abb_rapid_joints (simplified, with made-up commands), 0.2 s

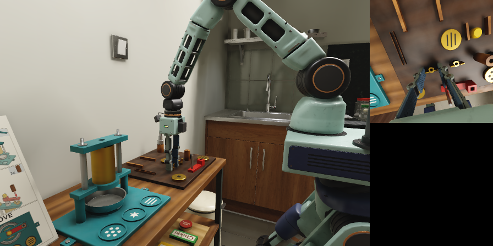R joints -14 42 -15 110 21 30 -16, 492 17 41, 1 0 -100, 2 -100 0, 37. Torso joints 345. Base. Camera 78 727 339, 45 -88 -17, -89 -46 1
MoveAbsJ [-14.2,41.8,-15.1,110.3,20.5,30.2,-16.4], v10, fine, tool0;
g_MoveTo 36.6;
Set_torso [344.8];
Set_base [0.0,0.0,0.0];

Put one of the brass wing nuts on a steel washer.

MoveAbsJ [-14.6,41.1,-15.4,110.4,20.3,30.7,-16.2], v30, fine, tool0;
g_MoveTo 27.5;
Set_base [0.0,0.2,0.0];
